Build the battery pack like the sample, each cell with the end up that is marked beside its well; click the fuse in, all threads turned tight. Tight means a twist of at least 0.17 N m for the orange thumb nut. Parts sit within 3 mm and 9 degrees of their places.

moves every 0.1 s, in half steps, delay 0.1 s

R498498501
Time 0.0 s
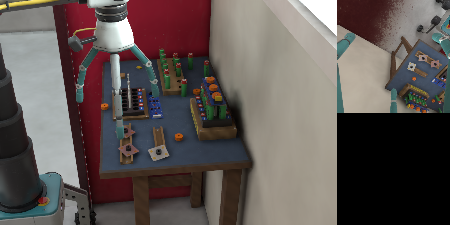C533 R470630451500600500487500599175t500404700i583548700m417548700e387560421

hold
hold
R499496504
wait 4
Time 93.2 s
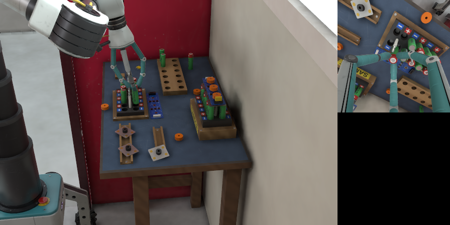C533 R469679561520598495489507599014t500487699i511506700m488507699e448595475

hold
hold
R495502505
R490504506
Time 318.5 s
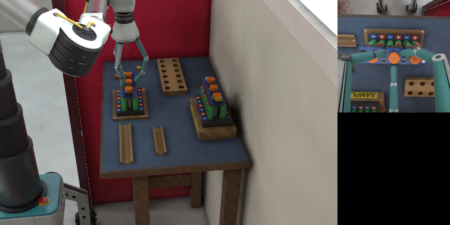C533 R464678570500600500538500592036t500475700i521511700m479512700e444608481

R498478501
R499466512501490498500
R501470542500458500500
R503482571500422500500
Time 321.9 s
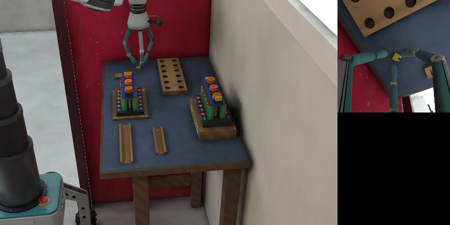C533 R469697638500600500425500434031t500478700i519511700m481511700e447599552

R500506500
hold
hold
hold
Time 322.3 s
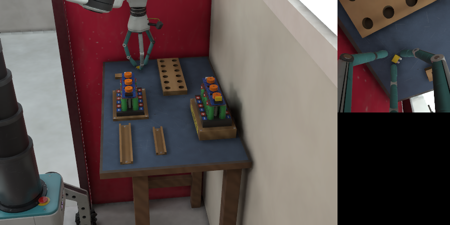C533 R469699638500600500425500434031t500478700i519511700m481511700e447599552

Rt500504500i496497500m504498500
Rt500510500i491495500m509495500
Rt500504500i497498499m502499499
Rt500505498i492496497m507496497
Rt500503500i496498500m503498500
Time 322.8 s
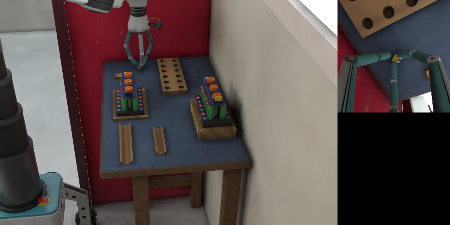C533 R469699638500600500425500434017t500485699i513507699m487508699e447599552

Rm502499501
Rt500503501i502502501m498502501
Rt500501499i496498498m504499498
Rt500505498i491495497m509495497
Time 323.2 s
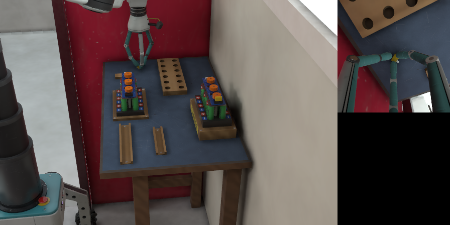C533 R469699638500600500425500434013t500490699i512507700m488507700e447599552

hold
hold
hold
hold
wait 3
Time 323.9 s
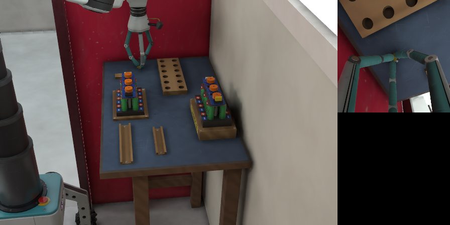C533 R469699638500600500425500434008t500494698i511503699m488504699e447599552

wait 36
R498482499
R496462499500504500500
R496428491500520500500e525464478
R496404478500540500500e535456464
R494404461500568500500
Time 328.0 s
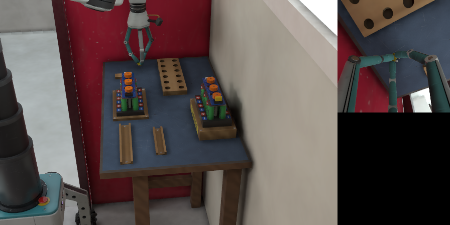C533 R469691637500600500421500439008t500494698i511503699m488504699e451595548

R495420445498590499500
R495446436498606499500
R493466436499612502500
R491482435499612502500
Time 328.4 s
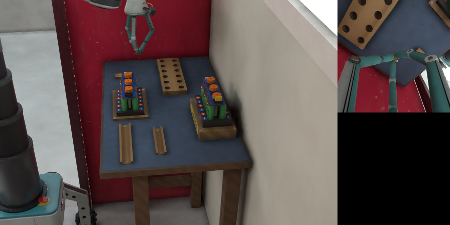C533 R469678628501600500401501488007t500494698i511503699m488504699e455593536

R493486436499612502500e506520433
R493490436500614500500
R493490436498614499500
R491490435498614499500
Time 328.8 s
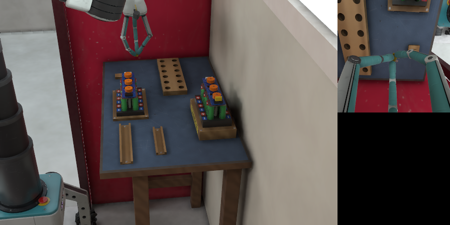C533 R468676616500600500415500552007t500494698i511503699m488504699e456597524

R493490436499614502500
R493490436499614502500
R492490438500614500500
R492490438498614499500
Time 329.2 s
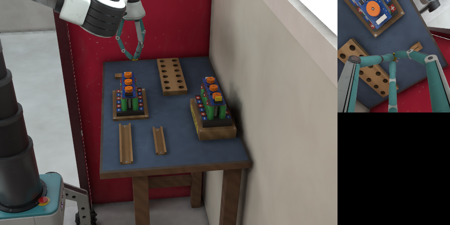C533 R467675605500600500467500594007t500494698i511503699m488504699e454603512

R492490438498614499500e481528441
R493490436499614502500
R493490436500614500500
R493490436500612500500
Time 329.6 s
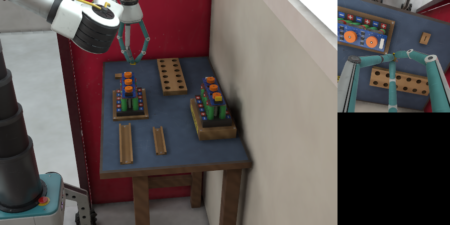C533 R466673594500600500534500594007t500494698i511503699m488504699e450609502

R493490436498612499500e474526445
R493490436498614501500e484504439
R493490436498614501500e484500439
R492490438500614500500e487488434
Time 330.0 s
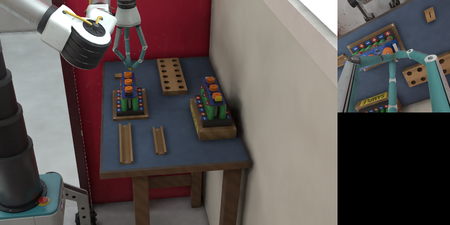C533 R465672582500600500585500552007t500494698i511503699m488504699e446611492

R490490437500614500500e483492435
R493490436500614500500e478498438
R493490436500612500500e478494438
R492492438500610500500e478490438
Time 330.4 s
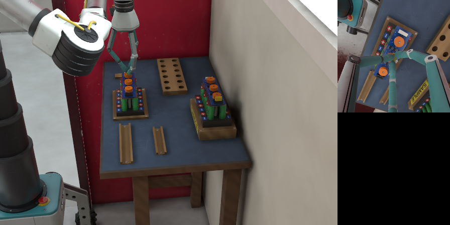C533 R464670571500600500599500487007t500494698i511503699m488504699e443611481

R491496442500604500500e474496443
R493508457499582502500e474506460
R495516472499554502500
R497514487498528499500
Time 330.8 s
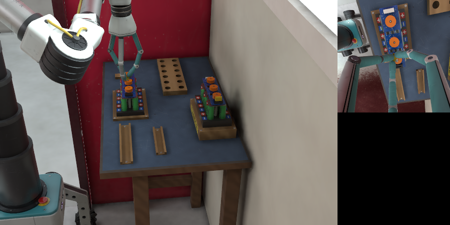C533 R463671561500600500577500436007t500494698i511503699m488504699e438611473

R497508497
hold
hold
hold
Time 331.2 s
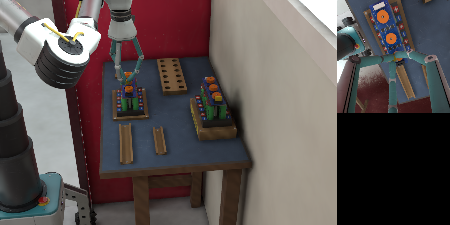C533 R463672560500600500571500430007t500494698i511502699m488504699e438612473

R499500502
R502502501
R502502501
R500504500
R499508502
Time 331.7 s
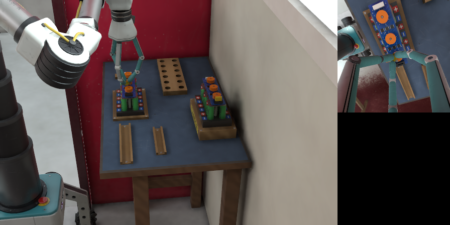C533 R463673560500600500571500430007t500494698i511502699m488504699e438612473

R498510501
R498508501
hold
hold
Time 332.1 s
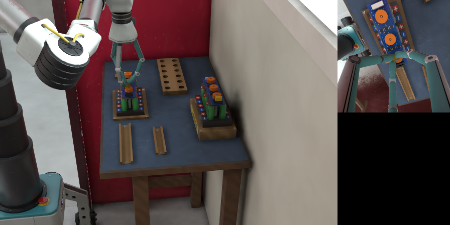C533 R463675560500600500571500430007t500494698i511502699m488504699e437612473

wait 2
Rt500496500i495501498m505500498
Rt500490501i502505499m498504499
Rt500486502i507508500m494507500
Ri508507501m493506501
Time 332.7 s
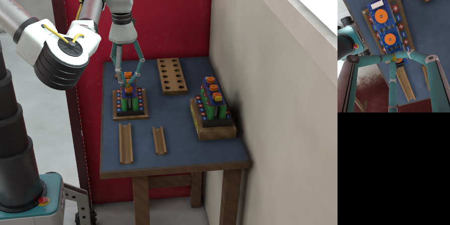C533 R463675560500600500571500430015t500486698i512506699m487506699e437612473

Rt500495501
Ri502501500m498501500
hold
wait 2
R492498508
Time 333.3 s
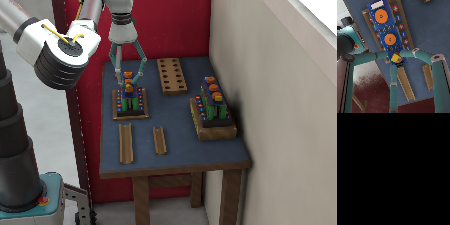C533 R463675560500600500571500430031t500479700i519511699m481511699e437612473

R488498513502500501500
R488500513
hold
hold
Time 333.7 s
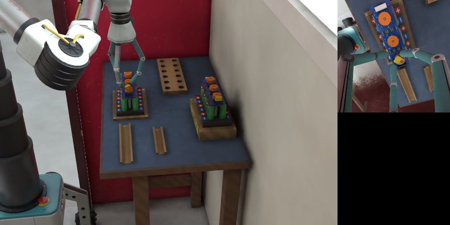C533 R462675561500600500571500430031t500479700i519511699m481511699e437613474

R498500501
R498506501
R498510501
R498508501
hold
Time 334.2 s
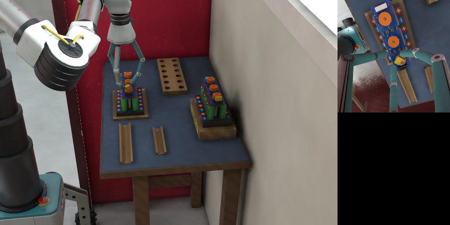C533 R462676561500600500571500430031t500479700i519511699m481511699e437614474

hold
hold
Rt500506500i496498500m504498500
hold
Rt500506500i496498500m504498500
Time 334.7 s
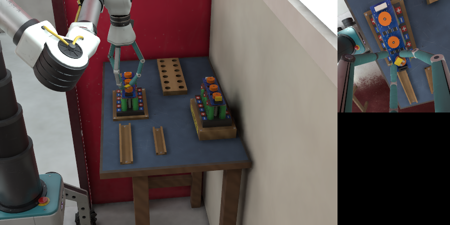C533 R462677561500600501571500430023t500484700i516509699m484509699e437614474

Ri496498500m504498500
Rt500502499i498499499m502499499
Rt500505497i493496497m507496497
Rt500507497i490495496m510495496
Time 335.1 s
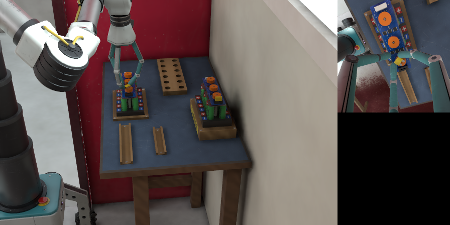C533 R462677561500600501571500430017t500488698i514507699m486507699e437614474

hold
hold
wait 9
R498490501
R498478499502502501500
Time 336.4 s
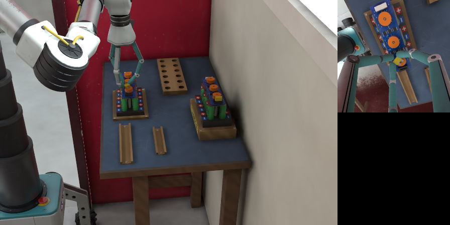C533 R462677561500600501571500430011t500493697i514505698m486505698e437614474

R499470496512506501500
R501474490526512503500
R502484484536516506500
R503492480542518507500
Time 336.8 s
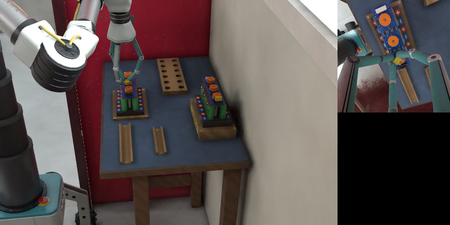C533 R462673561499600510568508427011t500493697i514505698m486505698e432613466

R503496480545518510500
R503498480547520511500
R503498480546520513500
R503498480546520513500
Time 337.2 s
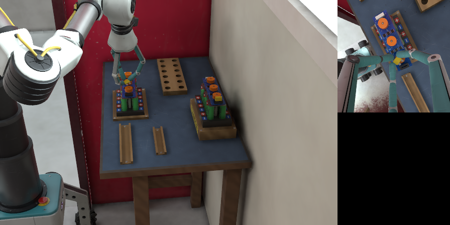C533 R462672559496593536558531425011t500493696i514505698m486505698e420611452

R505500481546518515500
R505502483546518515500e441472442
R505502483545516517500
R503502482545516517500
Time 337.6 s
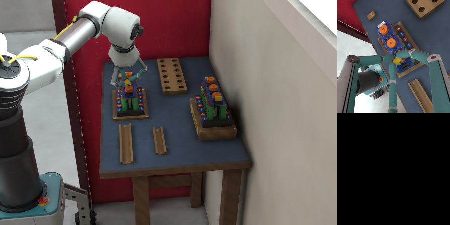C533 R463671557493580560547556431011t500493696i514505698m486505698e410607442

R503502482545514519500
R504504485544514520500
R504504485544514520500
R504504485544512522500
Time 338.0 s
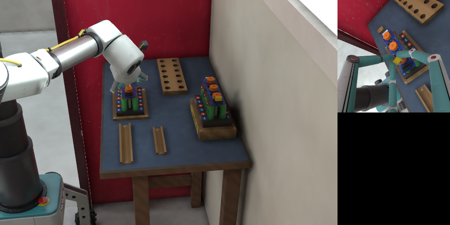C533 R464671555491560580533577446011t500493696i514505698m486505698e403606438

R504504485544510522500
R504504487546508523500
R503504488546508523500
R503502490546506523500
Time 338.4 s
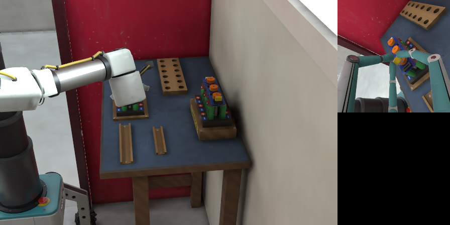C533 R465671553490536593519592467011t500493696i514505698m486505698e399613440

R501504490545504525500
R501508490543504524500
R500516492536502520500
R502524494525500513500
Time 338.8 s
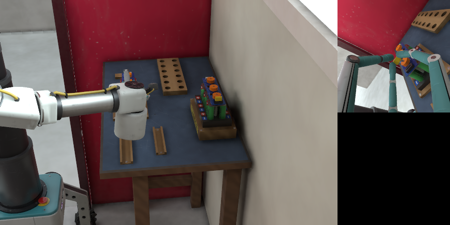C533 R466670551490509599505600492011t500493696i514505698m486505698e398623448

R498526499514500508500
hold
hold
R498500501
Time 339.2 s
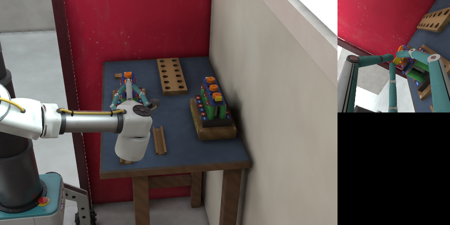C533 R466673551490499599500600501011t500493696i514505698m486505698e398628452

hold
hold
hold
R496498499
R497500497
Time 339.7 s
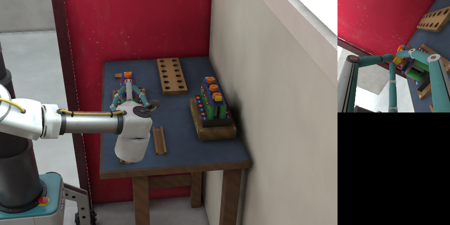C533 R466674551490499599500600501011t500493696i514505698m486505698e398628452

R497502497
R496506499
R498508501
R498508501
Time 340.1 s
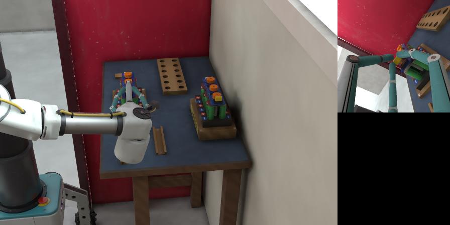C533 R466675550490499599500600501011t500493696i514505698m486505698e398628452

hold
hold
hold
hold
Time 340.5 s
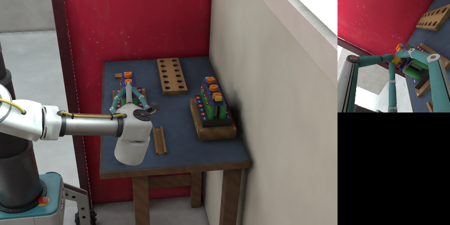C533 R466676550490499599500600501011t500493696i514504698m486504698e398628453

R497494503t500498501i494501499m506501499
R498492501t500500501i492500498m508499498
R498488501t500501500i491499498m509499498
R498488501
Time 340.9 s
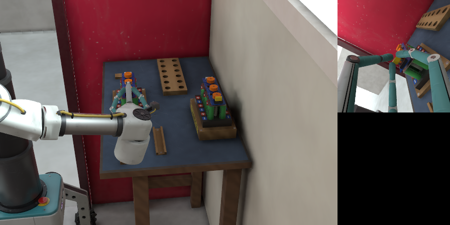C533 R466675550490499600500600501011t500493697i514504698m486504698e398628452

R498488501
hold
hold
hold
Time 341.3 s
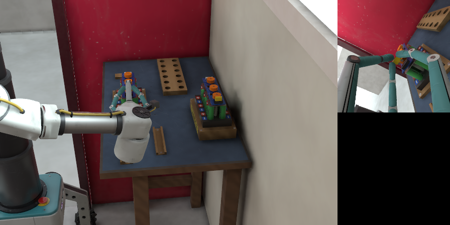C533 R466674550490499600500600501011t500494697i514504698m486504698e398627452

R497484503499500498500
R497470503493500496500
R496466507482500489500
R495472511470498481500
R494480513463496475500
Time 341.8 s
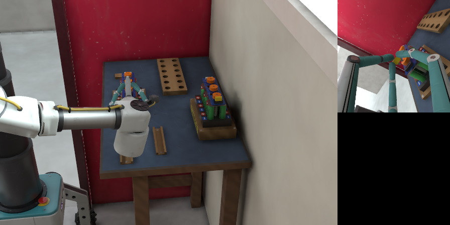C533 R465670551490506599503600494011t500494697i514504698m486504698e397622447

R494484515458496472500
R493488517456494471500
R493490517456492471500
R493490517456490473500
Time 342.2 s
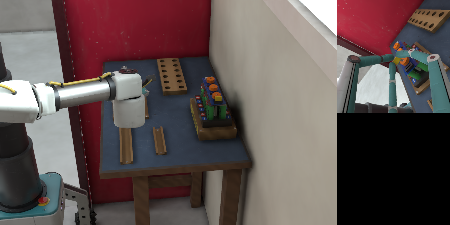C533 R465670553490532594520594471011t500494697i514504698m486504698e399612439

R493490519457490474500
R493490519457488474500
R490490520457486476500
R492490521455486475500
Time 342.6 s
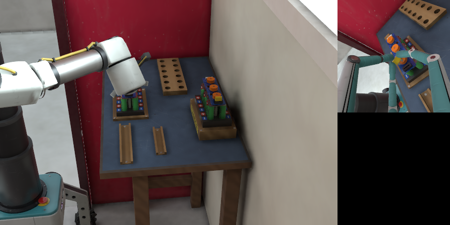C533 R464670554491556582536579450011t500494697i514504698m486504698e403606438

R494492521454484477500
R494492521456484478500
R494494521456482480500
R494494521456482480500
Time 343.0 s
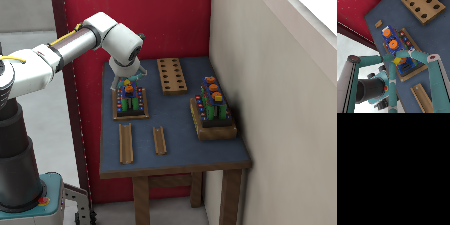C533 R463671556492577564551558436011t500494697i514504698m486504698e411607442

R494494521455480481500
R492496523455478483500
R492496523454478485500e571510565
R492496523454478487500
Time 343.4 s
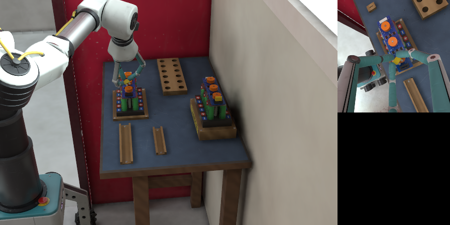C533 R462671558495591540564534431011t500494697i514504698m486504698e422610452

R494496523454478487500
R494498523455476490500
R494504521457478492500
R494514515466482495500
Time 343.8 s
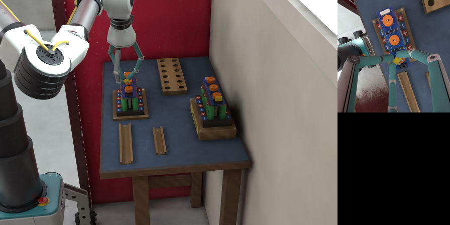C533 R461672560498599514575511434011t500494697i514504698m486504698e434611467

R493520511478488496500
R495518505
R496508501496498499500
R498502501
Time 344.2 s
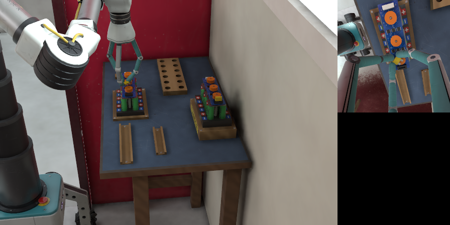C533 R461675561499600501579501439011t500494697i514504698m486504698e437612473

hold
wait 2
R498500501
R498502501
R498506501
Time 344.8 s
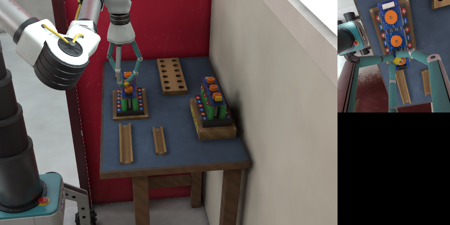C533 R461675561499600501579501439011t500494697i514504698m486504698e437613473

R498508501
hold
hold
hold
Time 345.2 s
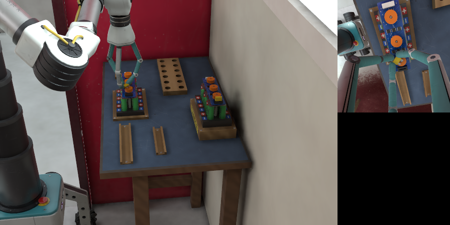C533 R461677561499600501579501439011t500494697i514504698m486504698e437613473

hold
Rt500496501i495501499m506500499
Rt500489502i501504500m500504500
Rt500486503i505506501m496506501
Ri505506501m495505501
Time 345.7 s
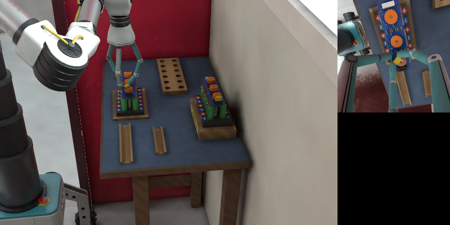C533 R461677561499600501579501439022t500483699i516508699m484508699e437613473

Rm496503501
Ri501501500
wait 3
R499490502m500500499
R499482504498502499500
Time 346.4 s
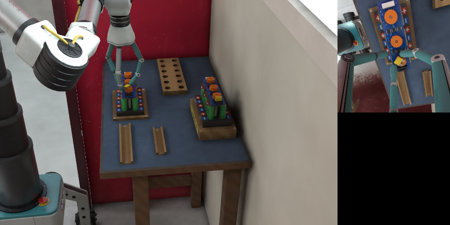C533 R461677561499600501579501439031t500479700i519511699m481511700e437613473

R498476506498504499500
R496476505498504499500
R496482505499504498500
hold
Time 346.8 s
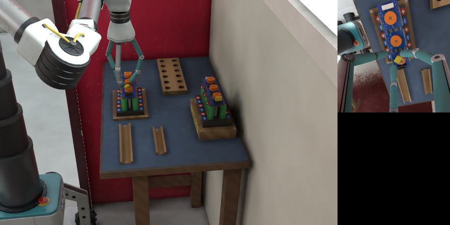C533 R461673561499600500578501437031t500479700i519511699m481511699e438612474

hold
hold
R498502499
R501506498
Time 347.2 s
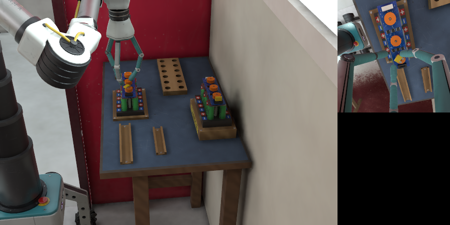C533 R461673562500600500577500437031t500479700i519511699m481511699e438612474

R499510498
R498512499
R498514501
R497516503
